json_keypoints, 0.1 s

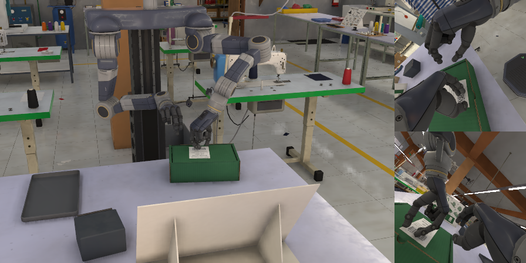R 452 -22 153, 76 -10 -64, 64 -8 77, 26, tips 15 26 125, 24 67 125, 6 67 125, -10 41 66, -21 39 60. L 484 68 94, 0 13 -99, -2 99 13, 19, tips 15 -29 124, 23 -62 125, 6 -64 125, -10 -40 66, -21 -39 60. Base. Camera 1885 -482 732, -87 33 -36, 35 94 0
{"right": {"points": [361.1, -10.6, 230.0, 437.7, -20.1, 135.4, 466.9, -23.9, 170.4], "thumb": [15.0, 26.4, 124.5], "index": [24.2, 67.5, 125.1], "middle": [6.4, 66.9, 124.8], "ring": [-9.7, 40.7, 65.7], "little": [-20.9, 39.1, 59.8]}, "left": {"points": [483.6, 51.8, 212.5, 483.5, 87.0, 96.1, 484.3, 48.8, 91.0], "thumb": [15.1, -29.2, 124.3], "index": [23.3, -61.6, 124.9], "middle": [6.1, -64.0, 124.6], "ring": [-9.7, -40.0, 66.0], "little": [-21.5, -39.0, 59.8]}, "base": [0.0, 0.0, 0.000]}

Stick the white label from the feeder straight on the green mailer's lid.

{"right": {"points": [361.4, -10.0, 229.8, 438.1, -19.6, 135.2, 467.2, -23.4, 170.2], "thumb": [14.8, 26.3, 124.5], "ring": [-9.8, 40.7, 65.4], "little": [-21.0, 39.1, 59.4]}, "left": {"points": [485.4, 52.8, 207.1, 485.1, 90.3, 91.2, 485.9, 48.9, 85.3], "thumb": [15.1, -29.1, 123.9], "index": [24.0, -66.9, 125.5], "middle": [6.1, -64.8, 125.5], "ring": [-10.5, -40.1, 65.6], "little": [-20.5, -39.0, 59.3]}, "base": [0.1, 0.0, 0.000]}
